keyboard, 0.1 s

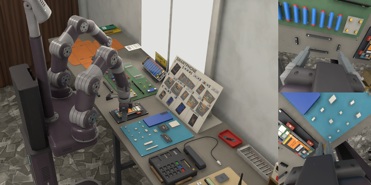R -78 1299 1594, 0 100 0, -4 0 -100, 12. L -200 1220 1951, 0 100 0, 47 0 -89, 94. Base. Camera 1354, 0 58 82, 100 0 0

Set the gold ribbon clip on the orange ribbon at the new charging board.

R> a6 w16 q8 x12
